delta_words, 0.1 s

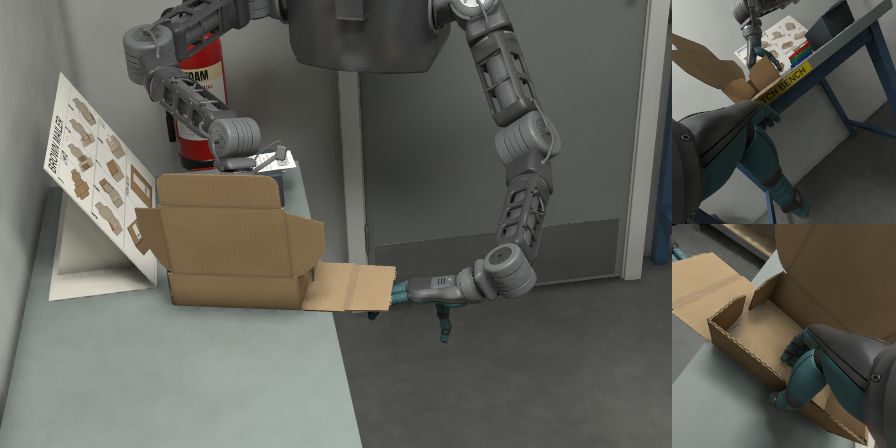R -211 1052 1680, 1 97 23, -2 23 -97, 54, tips 14 13 124, 21 82 125, 4 81 125, -13 82 122. L 69 1161 1601, -42 91 7, 90 42 -13, 96, tips 15 23 117, 21 -116 118, 4 -117 119, -13 -117 115. Base. Camera 1897, -3 51 86, 100 5 0

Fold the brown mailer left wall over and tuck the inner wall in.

R left 2 down 13 away 5 tipaway 2 tipleft 1 open 9t500500500i500517499m500501500r500500500 L right 1 away 1t500500500i500500500m500501500r500500500 B500500500
